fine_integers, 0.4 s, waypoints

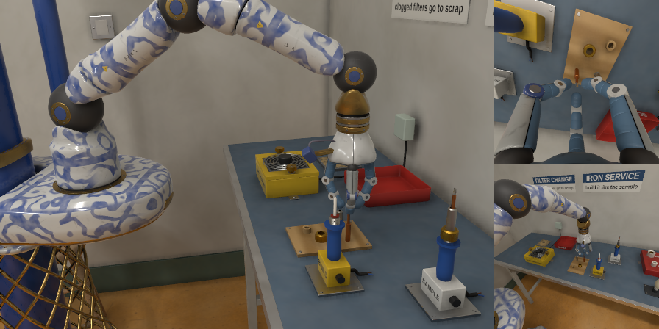R 632 -72 91, 0 0 -100, 0 100 0, 18, tips 0 -17 146, 15 9 146, -15 8 147. Base. Camera 567 -866 474, -15 92 -35, 99 15 -5
63210,-7202,9082,-16,-31370,76,1847,0,-1723,14617,1501,857,14649,-1501,837,14668,0,0,0

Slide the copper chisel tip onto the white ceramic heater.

63255,-7190,5476,-14,-31367,78,1867,0,-1682,14616,1462,840,14647,-1475,859,14656,19,-7,1
